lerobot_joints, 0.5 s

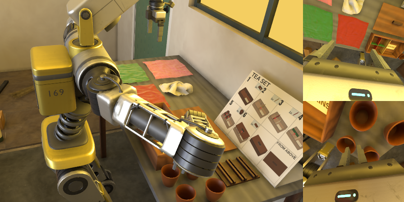R joints 98 69 -125 130 -99 66 16, 293 -250 93, -8 8 -99, 70 -71 -11, 22. L joints -26 129 31 98 124 -85 26, 418 338 352, 0 0 -100, 0 -100 0, 110. Torso joints 435. Base. Camera -100 -850 803, 34 77 -53, 93 -37 7
{"right_j1.pos": 98.1, "right_j2.pos": 68.8, "right_j3.pos": -124.6, "right_j4.pos": 130.0, "right_j5.pos": -99.5, "right_j6.pos": 65.7, "right_j7.pos": 16.2, "right_grip.pos": 20, "left_j1.pos": -26.1, "left_j2.pos": 128.9, "left_j3.pos": 31.1, "left_j4.pos": 97.9, "left_j5.pos": 123.9, "left_j6.pos": -84.5, "left_j7.pos": 25.6, "left_grip.pos": 100, "t1.pos": 435.4, "forward.pos": 0.0, "left.pos": 0.0, "turn_left.pos": 0.0}

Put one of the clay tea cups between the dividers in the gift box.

{"right_j1.pos": 97.3, "right_j2.pos": 68.2, "right_j3.pos": -124.8, "right_j4.pos": 129.5, "right_j5.pos": -100.1, "right_j6.pos": 65.0, "right_j7.pos": 16.5, "right_grip.pos": 20, "left_j1.pos": -26.2, "left_j2.pos": 128.9, "left_j3.pos": 31.1, "left_j4.pos": 97.9, "left_j5.pos": 123.9, "left_j6.pos": -84.5, "left_j7.pos": 25.5, "left_grip.pos": 100, "t1.pos": 435.4, "forward.pos": 0.0, "left.pos": 0.0, "turn_left.pos": 0.0}
